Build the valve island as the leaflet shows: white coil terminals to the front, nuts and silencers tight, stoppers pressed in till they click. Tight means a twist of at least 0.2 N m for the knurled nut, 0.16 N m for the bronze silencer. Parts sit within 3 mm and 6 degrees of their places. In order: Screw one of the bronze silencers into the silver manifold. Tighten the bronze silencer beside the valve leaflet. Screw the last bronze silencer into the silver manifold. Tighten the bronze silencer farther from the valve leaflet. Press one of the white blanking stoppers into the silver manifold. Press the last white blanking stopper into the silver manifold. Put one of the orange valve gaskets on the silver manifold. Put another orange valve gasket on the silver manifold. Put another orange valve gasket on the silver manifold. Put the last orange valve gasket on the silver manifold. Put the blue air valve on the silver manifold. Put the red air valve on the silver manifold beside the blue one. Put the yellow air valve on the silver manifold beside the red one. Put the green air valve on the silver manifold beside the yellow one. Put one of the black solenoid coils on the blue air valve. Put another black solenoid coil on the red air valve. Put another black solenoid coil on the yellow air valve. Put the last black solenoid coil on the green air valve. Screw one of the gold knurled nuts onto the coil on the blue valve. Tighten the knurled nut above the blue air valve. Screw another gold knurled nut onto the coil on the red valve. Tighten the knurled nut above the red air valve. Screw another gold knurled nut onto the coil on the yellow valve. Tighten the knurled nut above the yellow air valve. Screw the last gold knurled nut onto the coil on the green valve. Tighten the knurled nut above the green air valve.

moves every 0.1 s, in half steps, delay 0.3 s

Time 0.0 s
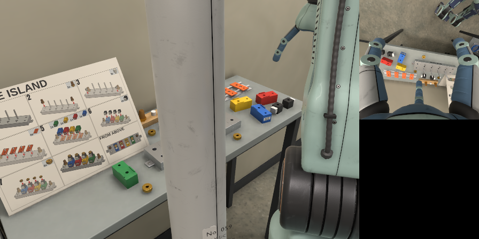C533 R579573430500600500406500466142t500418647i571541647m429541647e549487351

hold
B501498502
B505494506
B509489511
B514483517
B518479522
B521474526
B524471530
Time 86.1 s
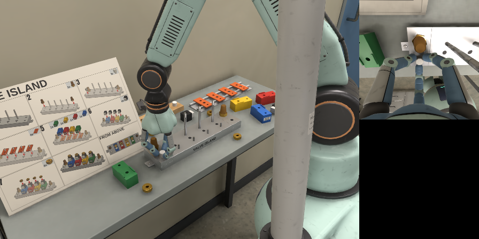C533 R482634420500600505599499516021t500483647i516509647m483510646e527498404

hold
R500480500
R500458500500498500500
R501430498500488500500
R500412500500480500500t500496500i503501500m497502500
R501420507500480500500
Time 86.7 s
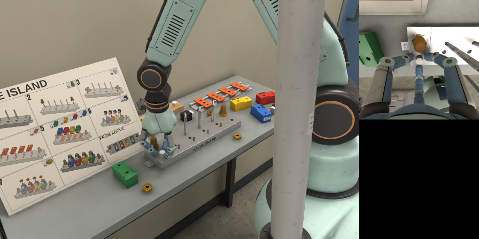C533 R482631420500600505599499516025t500480647i518511647m483510646e530496402

R503438519500482500500
R504464550501480498500i501501500
R507484584499476497500
R508500606498474499500
R510510616500472500500
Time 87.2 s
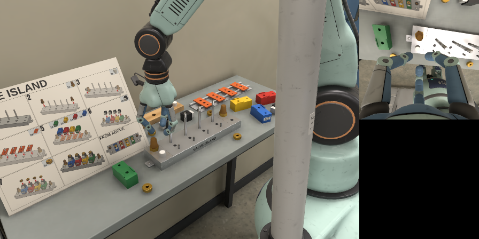C533 R482611423499600505595499532031t500476647i520511647m480512646e543489399

R512514621503468499500
R511516619503468499500
R511516619502470501500
R512516621502470501500
R511516623502468501500
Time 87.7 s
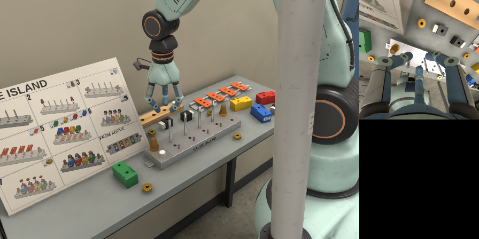C533 R485612453499600504582499557032t500476647i520512647m480512646e538495411

R510518620504468502500
R511526610504472500500
R510534596503474499500
R506544562502482501500
R502548529502490501500
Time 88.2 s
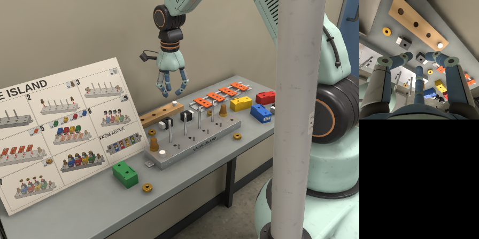C533 R488617486497600503562499578032t500476647i520512647m480512646e534506429

R499538506503494499500
R500524500
R500512500502500501500
hold
hold
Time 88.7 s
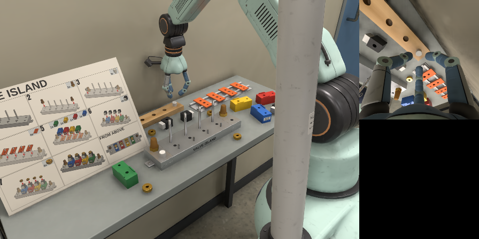C533 R490627498497600503552498585032t500476647i520512647m480512646e531514437

hold
hold
R501512498
R503524497
R503532499
R502532501
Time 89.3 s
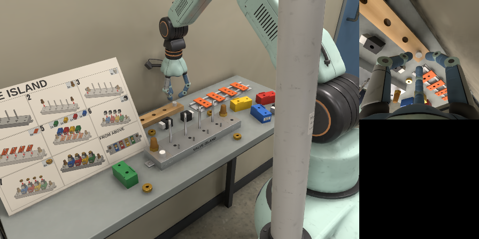C533 R490629498497600504552498585032t500476647i520512647m480512646e531515437

R500526500
R500516500
R500508500
hold
hold
